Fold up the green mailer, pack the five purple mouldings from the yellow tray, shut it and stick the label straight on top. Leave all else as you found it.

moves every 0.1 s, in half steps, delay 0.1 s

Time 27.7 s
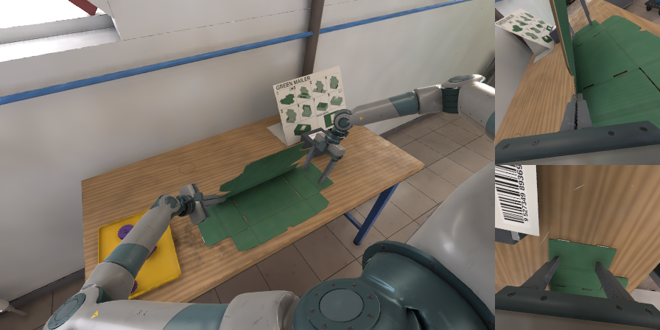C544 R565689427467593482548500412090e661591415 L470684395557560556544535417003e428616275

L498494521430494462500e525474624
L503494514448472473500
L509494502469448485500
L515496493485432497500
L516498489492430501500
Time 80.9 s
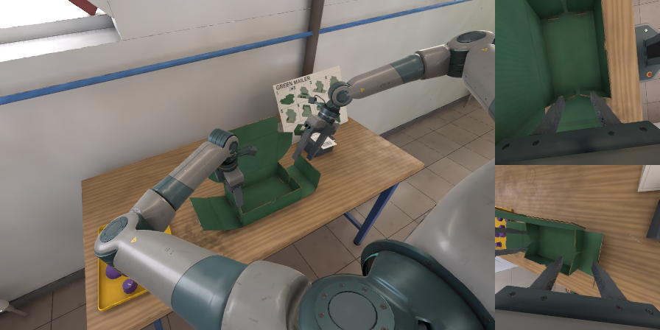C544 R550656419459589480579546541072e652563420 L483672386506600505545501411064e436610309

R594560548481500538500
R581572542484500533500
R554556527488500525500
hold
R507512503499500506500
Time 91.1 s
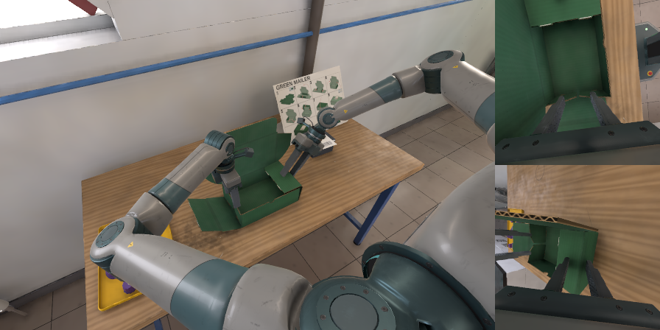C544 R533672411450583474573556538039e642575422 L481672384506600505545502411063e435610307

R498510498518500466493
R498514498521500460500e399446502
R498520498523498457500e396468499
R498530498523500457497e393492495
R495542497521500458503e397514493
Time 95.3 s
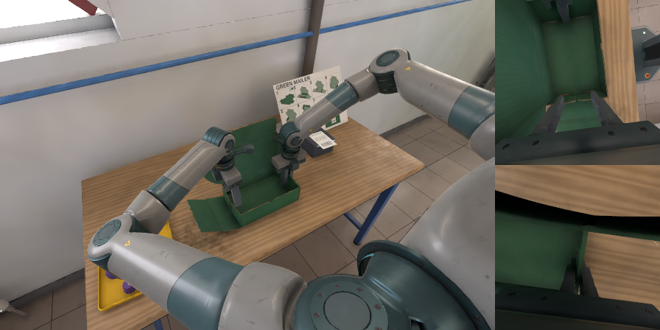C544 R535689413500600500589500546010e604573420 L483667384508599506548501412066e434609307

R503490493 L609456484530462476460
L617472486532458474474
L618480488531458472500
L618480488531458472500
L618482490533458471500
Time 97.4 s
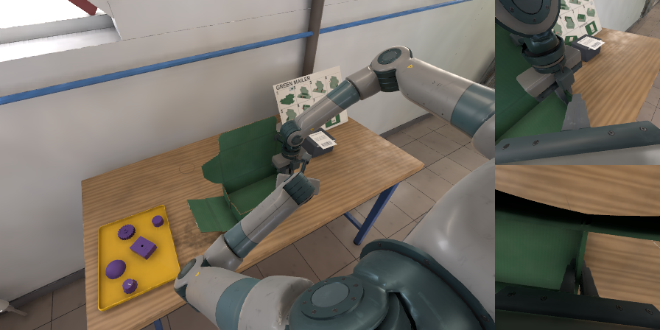C544 R535688412500600500589500546010e604572420 L542665400519567572597500475000e466650303

R502496500
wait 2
L492508501
R502496498 L485518505
L483524505
L487526505
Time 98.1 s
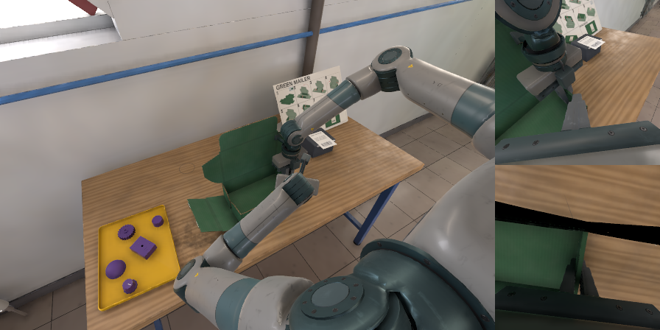C544 R535688413500600501589500546010e605572420 L541666400519567572597500475000e466649303

L494526501
L496530499
L497534496
L498538498
L498542498
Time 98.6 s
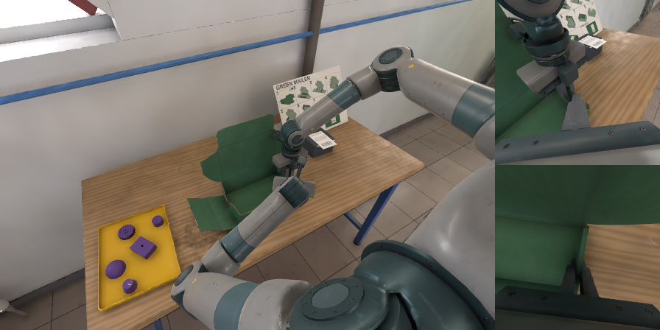C544 R535687412500600500589500546010e605572420 L540668401520565573597499475000e465650300

L498544498494498503500
L498546498
L498548498
hold
L496546499
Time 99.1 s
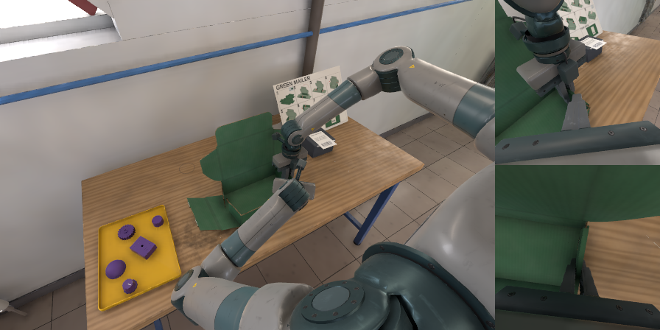C544 R535687412500600500589500546010e605572420 L540669401520563575597499475000e465651298

L498534498
L498520498
L498506498
L498492498
L498480498
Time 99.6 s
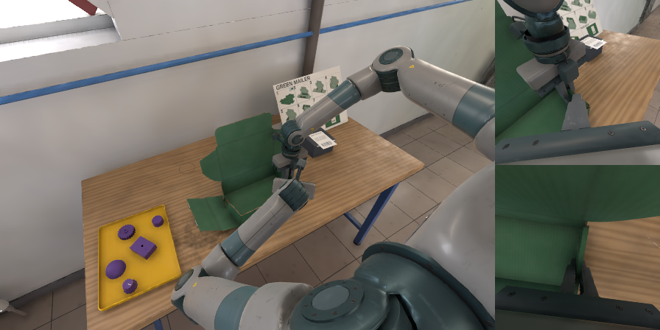C544 R535687412500600500589500546010e605572420 L540669401520564574597499475000e465651299

L500470498
L502472500
hold
L502490498
hold
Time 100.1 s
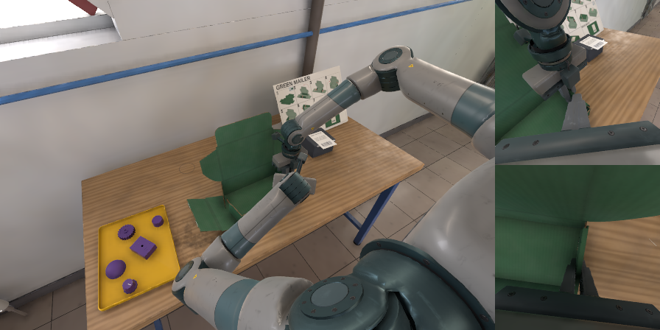C544 R535687413500600500589500546010e605571420 L539665401518567572597500476000e465649302

hold
L502498498
hold
hold
L501498496
L503498495
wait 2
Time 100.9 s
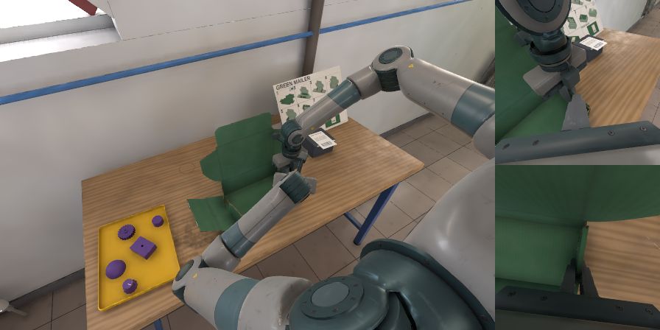C544 R535687413500600500589500546009e605571420 L539665401518567572597500476000e465649303

hold
L504510501500502500500
L509520504e500500502
L509528504
L507526503
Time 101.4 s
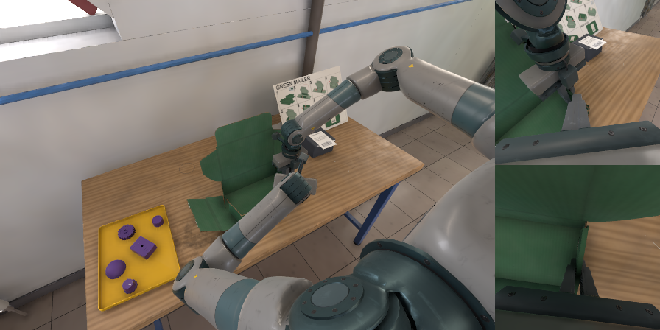C544 R535687413500600500589500546009e605571420 L540666401519567572597500475000e466650303

L502524500
L502526498
L502532498
L502538498
L502542498
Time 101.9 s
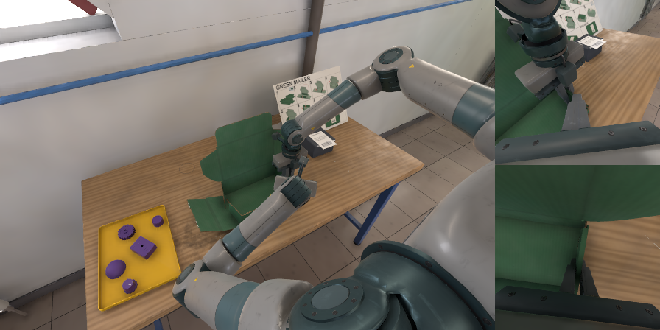C544 R535687413500600500589500546010e605572420 L541668402519565573597500475000e466650301

L502546498
L502548498
L502550498
hold
L502548498
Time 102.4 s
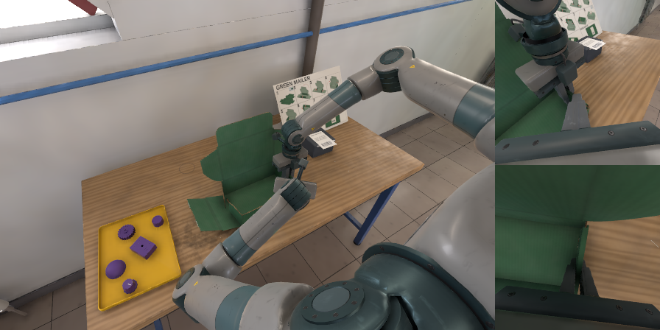C544 R535687412500600500589500546010e605572420 L541668402520563575597500475000e466651299

L500536498
L500522498
L502508498
L502494500
L502480500
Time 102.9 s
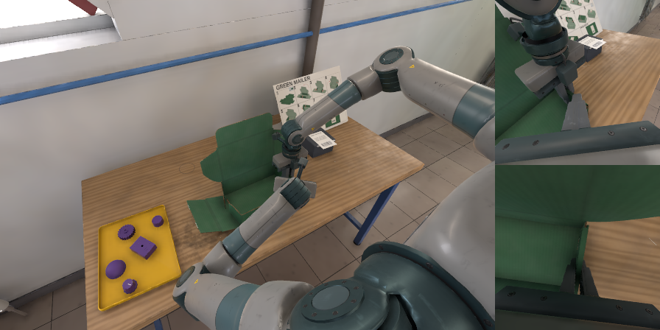C544 R535687412500600500589500546010e605572420 L541669402519565574597500475000e466651300

L502470500
L502470498
hold
hold
hold
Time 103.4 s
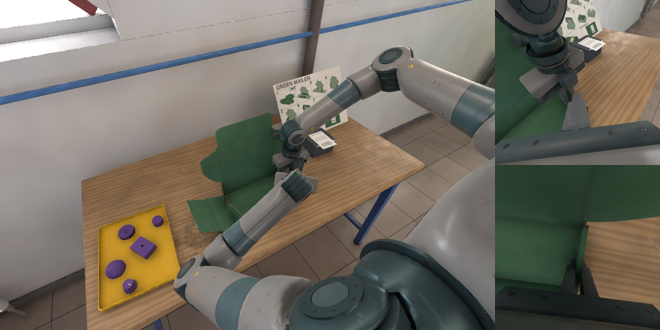C544 R535687413500600500589500546010e605572420 L541665402519567572597500475000e466649304

hold
hold
L490466469
L475436442498498500500e465476496
L444430419484486499500e455466500
L415450412467474496500e454460506
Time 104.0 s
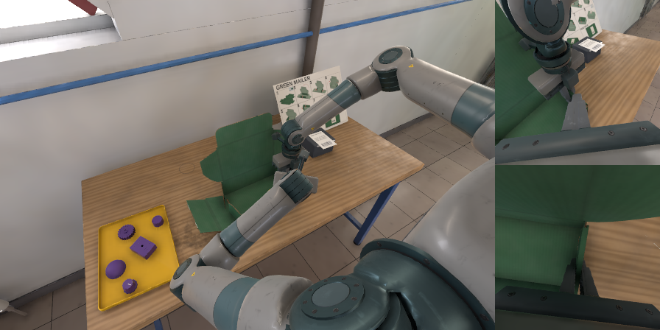C544 R535687413500600500589500546010e605572420 L539659397519567572597500475000e464648303

L387478415450460495500e459458510
L369496420440454495500e455454510
L358506435436450495500e436426516
L350508448434448494500e414394520
L347506465434446494500e403366524
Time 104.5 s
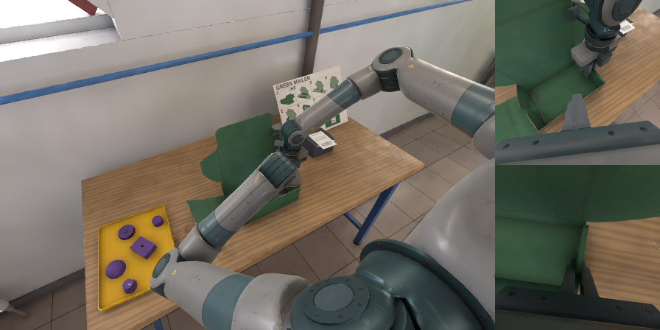C544 R535687413500600500589500546010e605572420 L516656382506587549600492503000e455640304

L346502480434446494500e407352523
L347500487434446494500e419350523
L358496492438450493500e435358522
L397494493455464496500e458398516
L442494494475478496500
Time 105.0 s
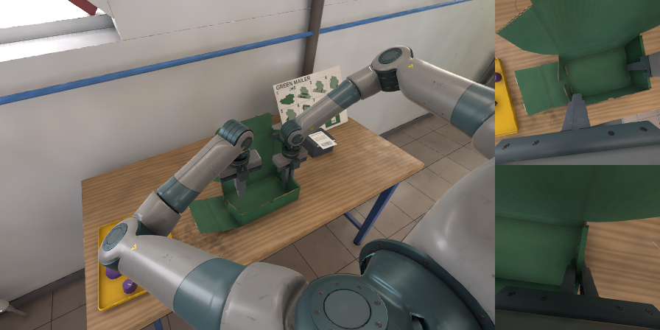C544 R535687413500600500589500546010e605571420 L487657378500600507592498540000e437613308

hold
hold
L500498498
hold
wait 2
L502498500
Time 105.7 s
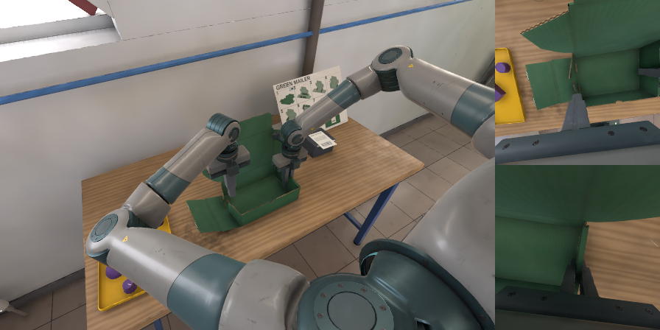C544 R535687413500600500589500546010e605571420 L482657378500600500589500546000e434606309

L502498502
hold
L502498500500500502500
hold
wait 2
R502500500500500500510 L459500487507500484500
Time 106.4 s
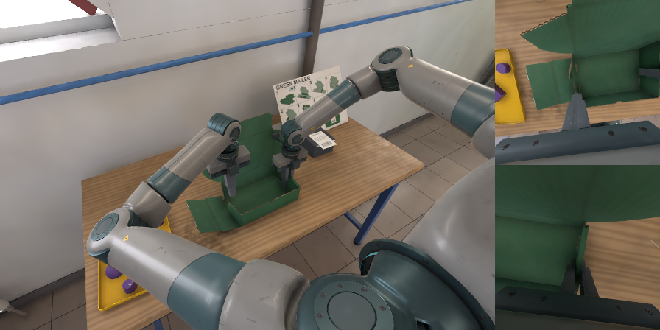C544 R535687413500600500589500546010e605571420 L482657378500600500589500546000e435606309

R500500498500500500540 L418502474515500471500
R491500496502500498540 L379502463521500458500
R478498490503500495540 L366500458524500453500
R470498489503500495534 L364504456526500453500
R468498490503500493500 L366512456528498452500
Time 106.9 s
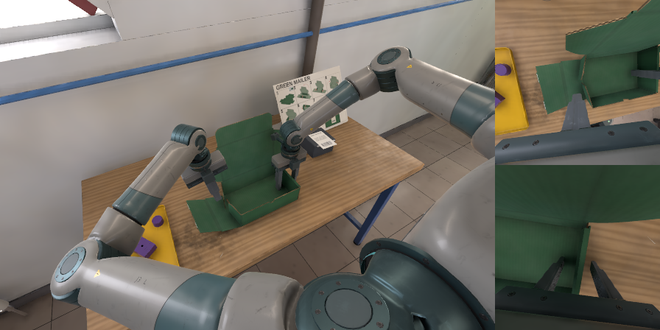C544 R534688412501600500589499546079e603572420 L467657374518598508587480545000e426606289

R468500490 L374530456528498452500
R470500491503500495500 L385548458526498455500
R478506492 L415576469521498461500
R489512496502500498500 L447594479517498470500
R498516498 L478578490511500482500
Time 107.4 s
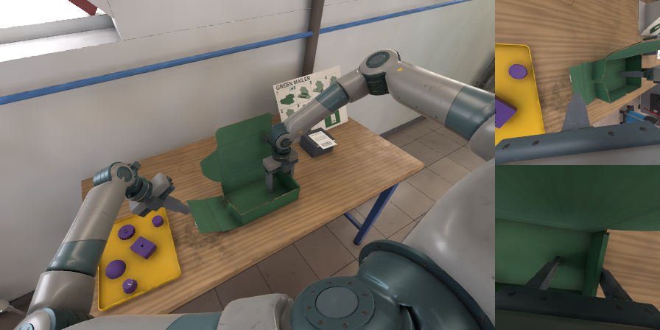C544 R527688410504600502589495546085e595573418 L443664366548584524575446539000e423609265

R502518500 L493548497
R504518499
R504522499
R504522499
hold
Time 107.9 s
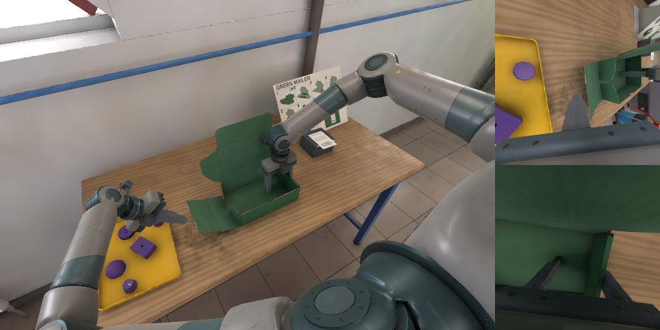C544 R527689410504600502589496546084e594574417 L440674364555579528570438536000e425614263

hold
hold
hold
hold
hold
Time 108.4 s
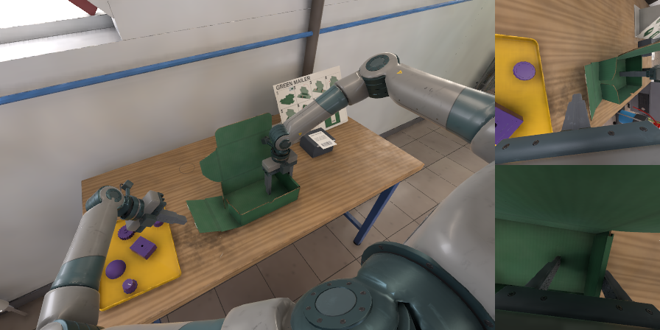C544 R527690410502600501589497546083e595575418 L440675364555579528570438536000e425614263

L500498502
hold
hold
L502498502
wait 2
R506520499 L522518510503500495500
L540530521504498491500e510522512
R506522499 L558508528504498491500
R508522499 L561470532
L554440529502500498500
